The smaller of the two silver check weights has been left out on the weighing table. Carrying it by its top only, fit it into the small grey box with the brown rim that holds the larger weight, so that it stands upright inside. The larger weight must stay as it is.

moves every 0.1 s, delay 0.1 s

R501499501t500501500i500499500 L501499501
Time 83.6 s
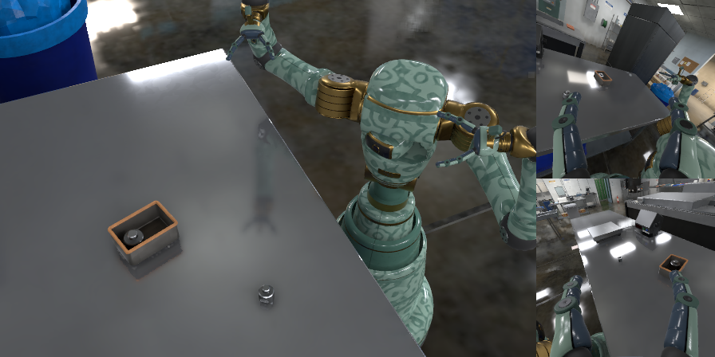C547 R489679517494529405400506508083t500451596i500549597e499723585 L578674441402507517513458590083t500550596i500451597e631732435

R502502497t500509500i500488500
R502505490502500500500t500512500
R503511478504501500500t500511499i500490499
R504518464506501500500t500508499i500490499
R505521456507501500500t500507500i500489500
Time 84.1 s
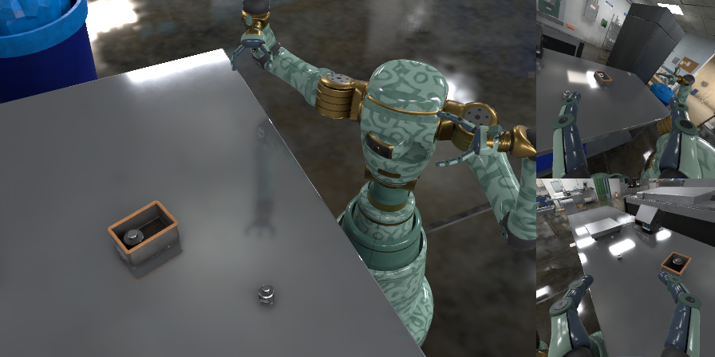C547 R490684507493535406401505509060t500464596i500535597e497721583 L578673442402507517513458590083t500550596i500451597e631732435

R506522453507501500500t500506500i500489500
R506523452507501500500t500505500i500495500
R505522452507501500500t500505500i500496500e472486466
R505521451507501500500t500501501
R506521451507501500500t500505500i500484497
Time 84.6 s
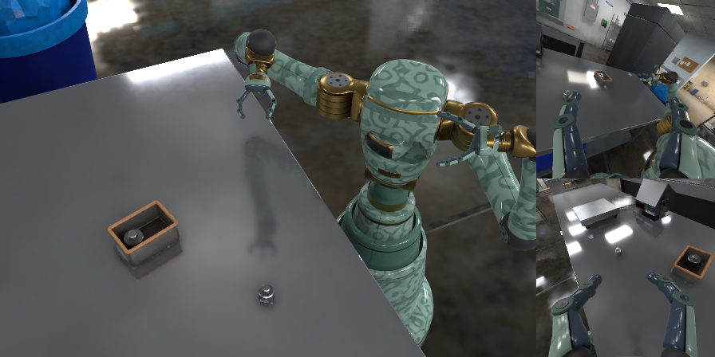C547 R492697480492548412401504512043t500472596i500525597e484713568 L578673441402507517513458590083t500550596i500451597e631732435

R506522451508501500500t500502500i500499500
R505521451508502500500t500503499
R505521451507502500500t500501500
R506522452507501500500t500501500
R506523453508501500500
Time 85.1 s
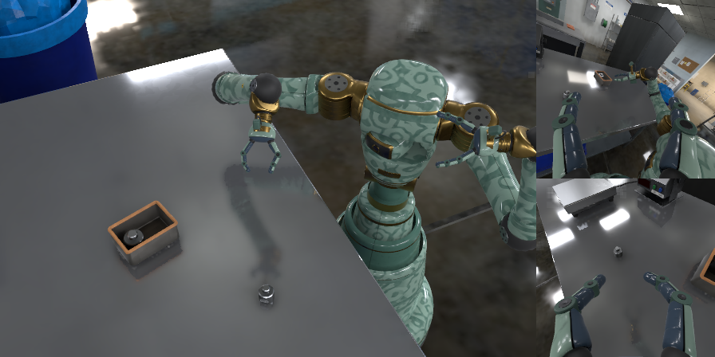C547 R494710452490560421401503514038t500475596i500524597e473718533 L578673441402507517512458590083t500550596i500451597e631732435

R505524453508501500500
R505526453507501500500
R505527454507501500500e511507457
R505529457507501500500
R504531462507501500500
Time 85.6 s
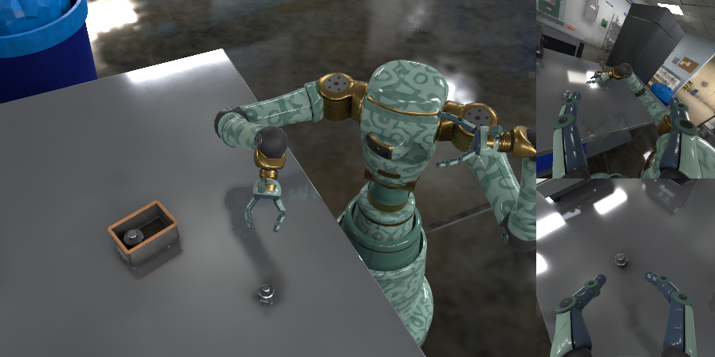C547 R496726426489571431401501517038t500475596i500524597e478724507 L578673441402507517512458590083t500550596i500451597e631732435

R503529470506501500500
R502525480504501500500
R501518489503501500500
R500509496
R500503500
